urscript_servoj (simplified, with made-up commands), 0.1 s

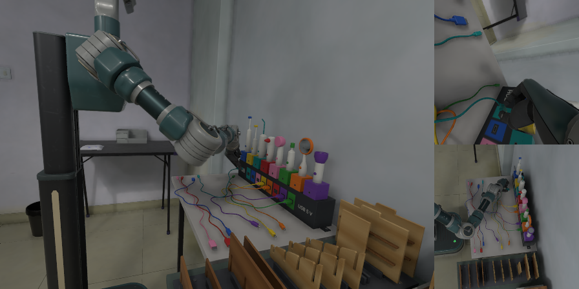R joints 47 27 -66 91 47 -44 -45, 596 41 87, 58 -5 -81, 2 100 -5, 4, tips 15 33 124, 15 60 126, 7 45 63, -10 43 56, -22 42 51. Torso joints 772. Base. Camera 153 -820 355, 35 92 -17, 94 -34 6
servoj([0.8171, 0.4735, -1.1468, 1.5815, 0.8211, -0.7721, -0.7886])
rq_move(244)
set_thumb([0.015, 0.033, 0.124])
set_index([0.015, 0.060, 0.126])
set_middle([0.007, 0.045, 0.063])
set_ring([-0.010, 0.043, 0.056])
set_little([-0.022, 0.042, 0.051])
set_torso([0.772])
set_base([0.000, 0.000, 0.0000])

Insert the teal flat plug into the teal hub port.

servoj([0.8137, 0.4561, -1.1865, 1.4577, 0.9674, -0.6147, -0.9944])
rq_move(255)
set_thumb([0.017, 0.046, 0.120])
set_index([0.018, 0.047, 0.122])
set_ring([-0.010, 0.043, 0.057])
set_base([0.000, 0.000, -0.0002])
